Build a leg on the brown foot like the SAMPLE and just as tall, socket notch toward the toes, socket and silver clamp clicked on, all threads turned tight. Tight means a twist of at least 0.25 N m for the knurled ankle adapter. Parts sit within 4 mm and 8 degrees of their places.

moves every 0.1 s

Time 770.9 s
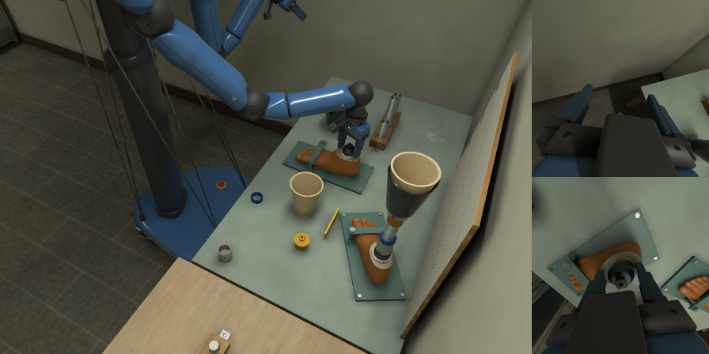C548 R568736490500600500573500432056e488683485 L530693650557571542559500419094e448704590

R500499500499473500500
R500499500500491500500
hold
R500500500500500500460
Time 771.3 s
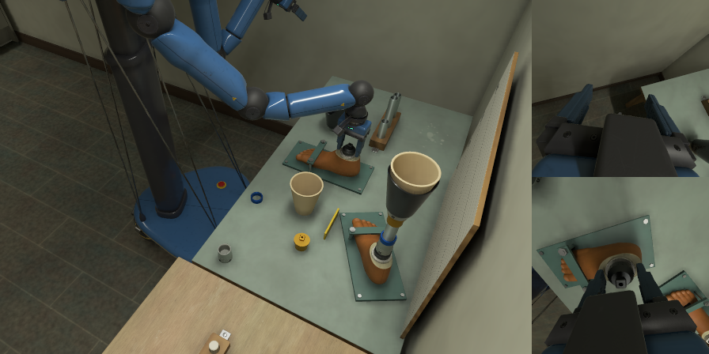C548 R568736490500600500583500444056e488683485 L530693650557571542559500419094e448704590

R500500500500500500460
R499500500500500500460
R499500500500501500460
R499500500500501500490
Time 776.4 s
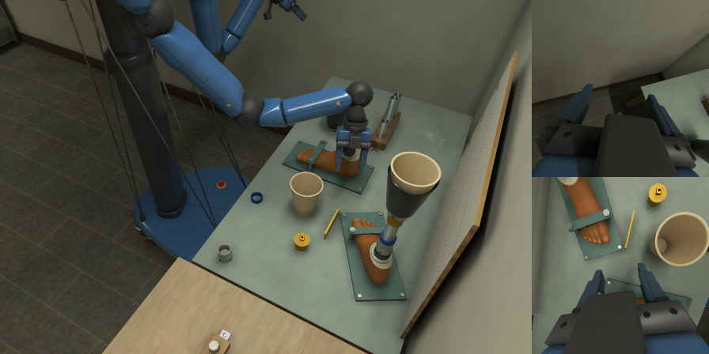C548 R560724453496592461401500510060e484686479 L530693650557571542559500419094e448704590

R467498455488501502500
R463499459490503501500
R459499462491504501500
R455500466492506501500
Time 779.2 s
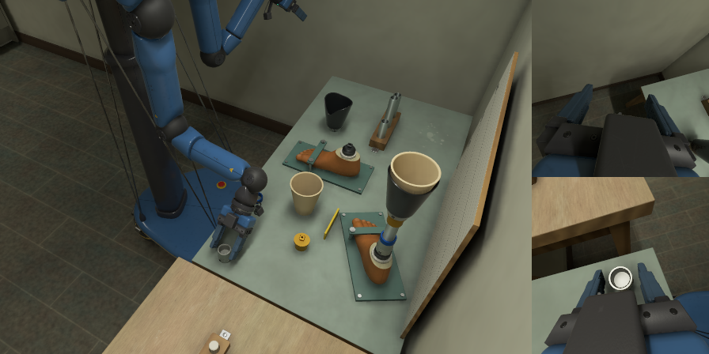C548 R466755402460571442418500557060e426704484 L530693650557571542559500419094e448704590

hold
hold
R500499500500499500460
R500500500500499500460
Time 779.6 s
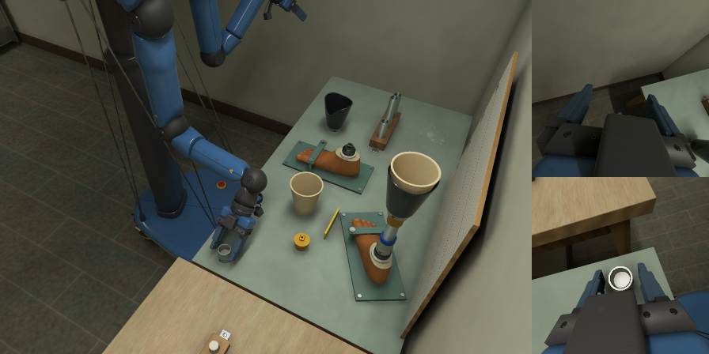C548 R466755402460571441417500556060e426704484 L530693650557571542559500419094e448704590

R499500500500500500460
R499500500500500500460
R500500500500500500462
hold
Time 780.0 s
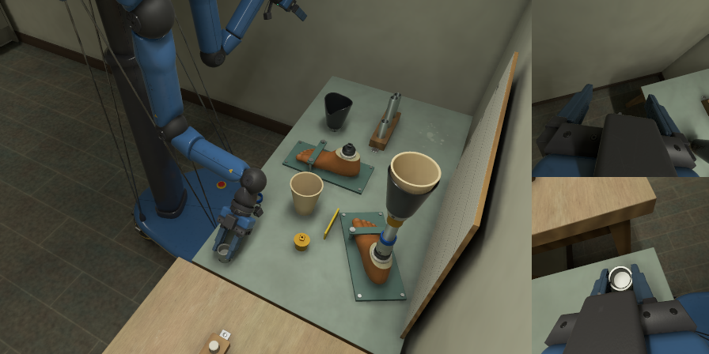C548 R466755402460571441417500556038e426704484 L530693650557571542559500419094e448704590

R500498500
R501487501500498500500
R504475503500495500500
R514467509500489500500
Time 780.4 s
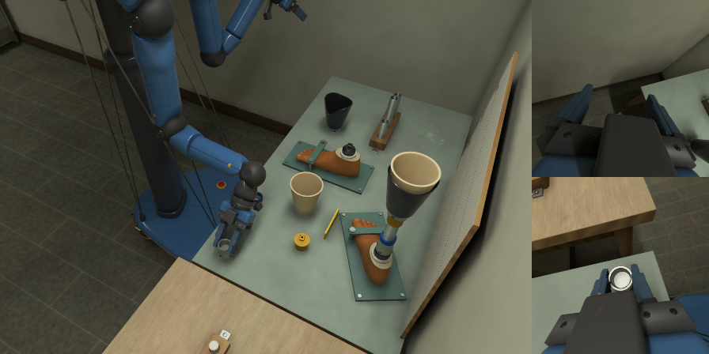C548 R468748403464571439414500551038e424704485 L530693650557571542559500419094e448704590

R523463517500484500500
R530464523500482500500
R535467527500481500500
R539471529500481500500
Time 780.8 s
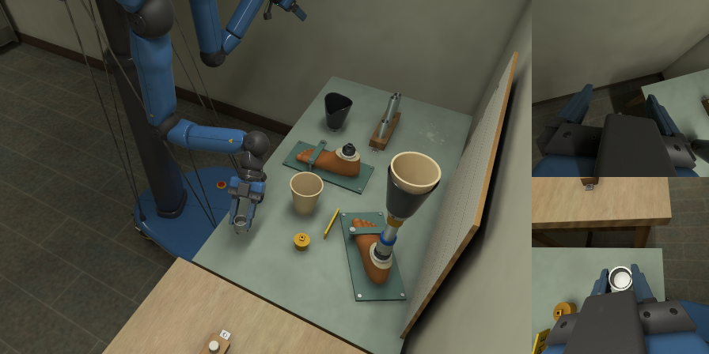C548 R481733414482571432403500525038e420703486 L530693650557571542559500420094e448704590

R540474531500481500500
R541476532500482500500
R542478533500482500500
R543480534500482500500
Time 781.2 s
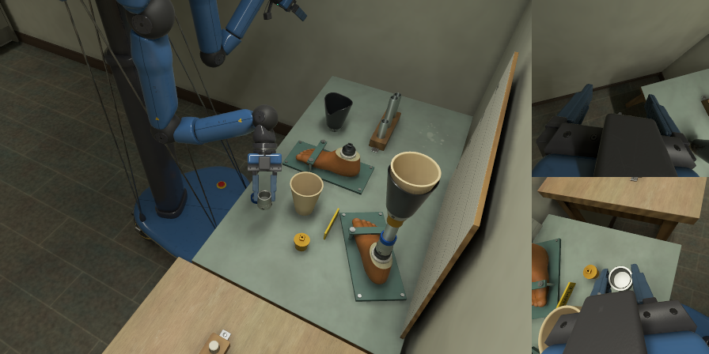C548 R499723428501571429400500498038e422704483 L530693650557571542559500420094e448704590

R543481535500482500500
R544483535500482499500
R545484535500482500500
R545486536500482500500
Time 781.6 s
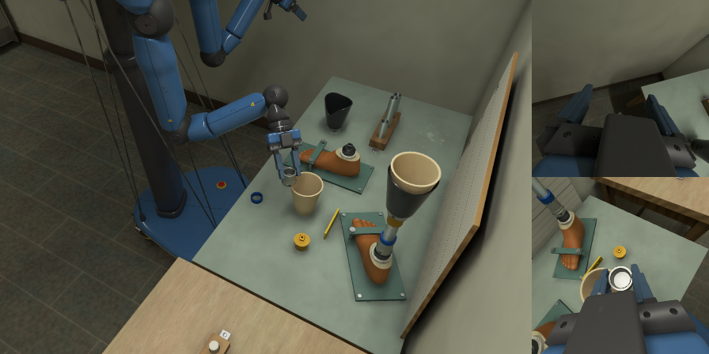C548 R518715444520570432404500471038e431704481 L530693650557571542559500420094e448704590

R545487537501481500500
R544488537501481500500
R544490537500482499500
R545492537500482499500
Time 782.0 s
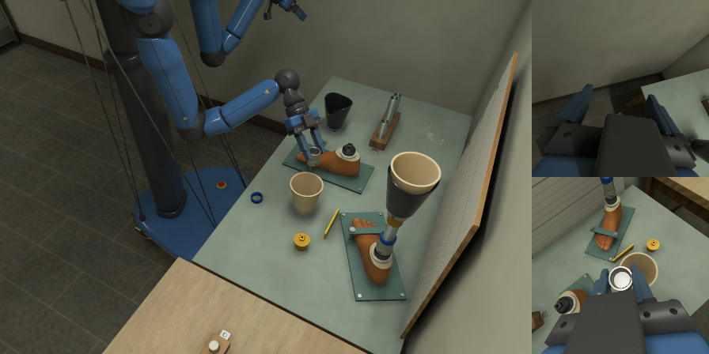C548 R537711460538570440416500446038e442703483 L530693650557571542559500420094e448704590

R544494538500481500500
R544495538500481500500
R544498537501481500500
R542502536501481500500
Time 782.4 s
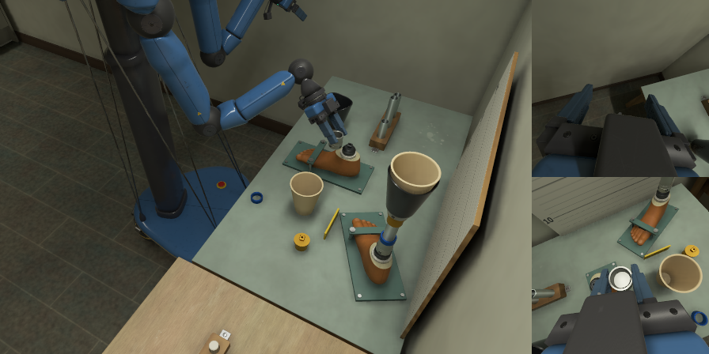C548 R557709477553571454434500424038e453701487 L530693650557571542559500419094e448704590

R538506534500481499500
R532512529500481499500
R525517522500483500500
R514518513501488500500
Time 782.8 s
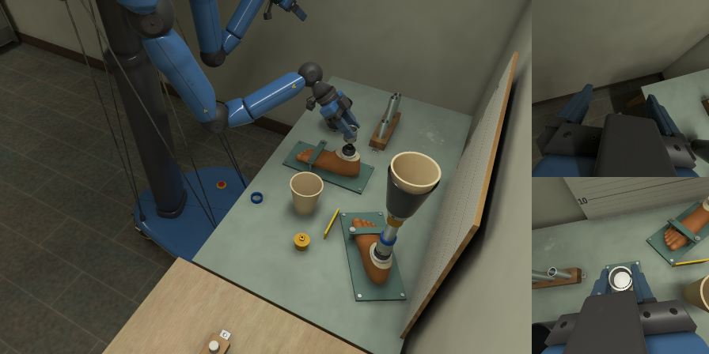C548 R569715489563571468456499410038e459699489 L530693650557571542559500419094e448704590

R505515505501494500500
R501509500
R500503499
R499501499500500500500
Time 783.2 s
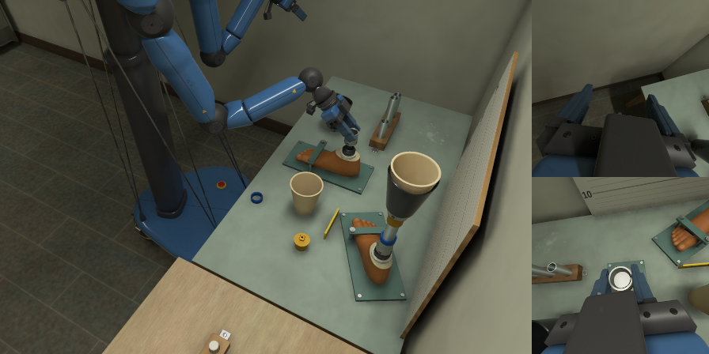C548 R570718489564571471459500409038e458699488 L530693650557571542559500419094e448704590

hold
hold
R500502500500500499500
R500504500
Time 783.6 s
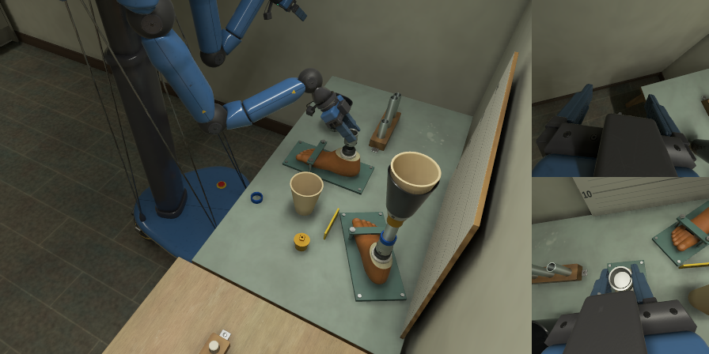C548 R570719489565570471459500409038e457699488 L530693650557571542559500419094e448704590

R500505499
R500505499
R499505500
R499504500
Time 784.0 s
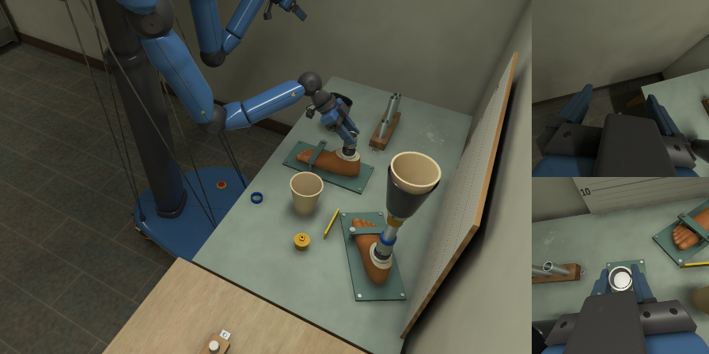C548 R570722489565570471459500409038e457700488 L530693650557571542559500419094e448704590

R500504500
R500505500
R500506500
R500505500
